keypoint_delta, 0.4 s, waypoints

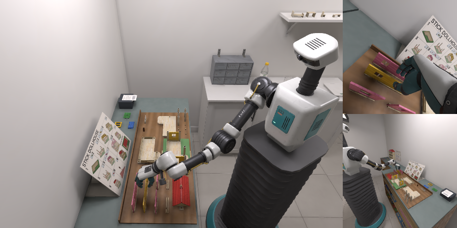R -132 998 637, -7 100 0, -100 -7 1, 24, tips 15 27 125, 21 67 125, 4 66 125, -12 67 122, -28 69 109. Base. Camera 1119, 0 63 77, 100 0 0

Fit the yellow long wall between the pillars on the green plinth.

R499530502496500500505501500t500500499i500499499m500501499r500500500l500500500 B500500500
